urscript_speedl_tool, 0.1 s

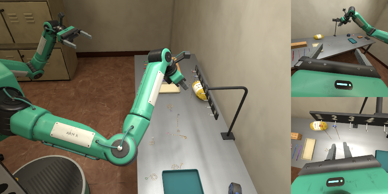R 176 581 737, 58 79 20, 34 -1 -94, 25. L -337 509 1018, 86 17 -48, -49 1 -87, 110. Camera 865, 0 66 75, 100 0 0

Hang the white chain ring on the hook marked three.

speedl(in_tool([-0.178, 0.016, 0.085, 0.25, -0.45, -0.43]), a=5) # right
rq_move(197) # right
speedl(in_tool([0.000, 0.000, 0.000, 0.00, 0.00, 0.00]), a=5) # left
rq_move(0) # left
